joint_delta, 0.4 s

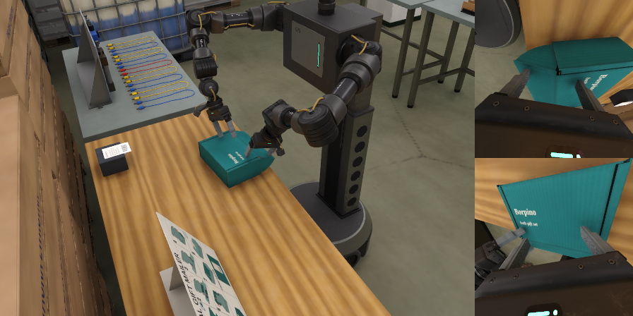R joints 96 19 -117 99 -41 12 -18, 494 -41 132, -10 42 -90, 16 -89 -43, 100. L joints 82 32 -110 124 -45 -28 68, 420 91 86, 18 -42 -89, 96 -14 26, 90. Torso joints 780. Base. Camera 1050 1253 1117, -33 -71 -62, -88 47 -7

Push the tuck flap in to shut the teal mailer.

R503308468218438584553500 L496497498492500503492499 T499 B500500500
